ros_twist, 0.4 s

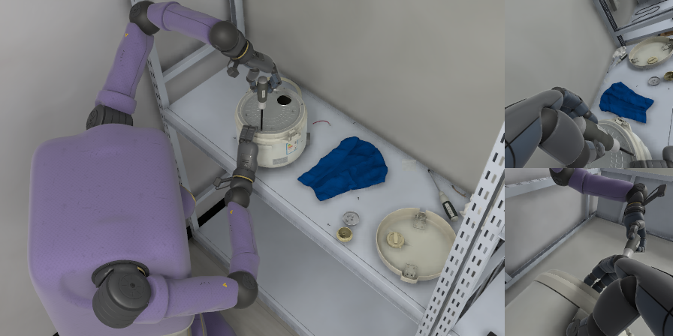R 438 264 144, 46 82 -33, 15 30 94, 52, tips 17 6 106, 26 74 106, 7 74 106. L 479 259 349, -7 2 -100, -100 0 7, 21, tips 17 -21 105, 26 -58 106, 7 -58 106. Camera 282 -862 1445, 8 61 -79, 98 -20 -6

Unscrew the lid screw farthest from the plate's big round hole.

right_twist: {linear: {x: 0.000, y: 0.000, z: 0.000}, angular: {x: 0.00, y: 0.00, z: 0.00}}
right_gripper: {position: 0.038}
right_thumb: {thumb_x: 0.000, thumb_y: 0.000, thumb_z: 0.000}
right_index: {index_x: 0.000, index_y: 0.000, index_z: 0.000}
right_middle: {middle_x: 0.000, middle_y: 0.000, middle_z: 0.000}
left_twist: {linear: {x: -0.003, y: 0.014, z: 0.000}, angular: {x: 0.02, y: -0.01, z: 1.59}}
left_gripper: {position: 0.006}
left_thumb: {thumb_x: 0.000, thumb_y: 0.000, thumb_z: 0.000}
left_index: {index_x: 0.000, index_y: 0.000, index_z: 0.000}
left_middle: {middle_x: 0.000, middle_y: 0.000, middle_z: 0.000}
